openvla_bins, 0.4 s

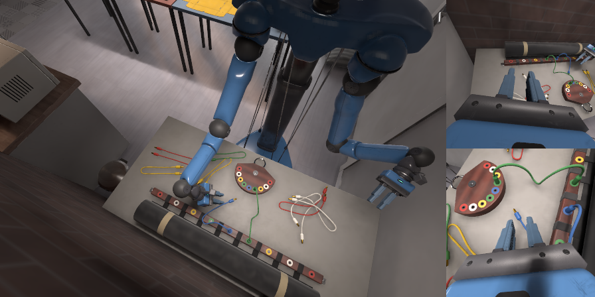R -13 241 972, 69 34 63, 1 87 -49, 26. L 569 202 755, -63 77 11, -72 -63 31, 27. Base. Camera 1080, -1 -43 -90

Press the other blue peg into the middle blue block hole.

128 128 128 128 128 128 72 128 128 128 128 128 128 72 122 69 162
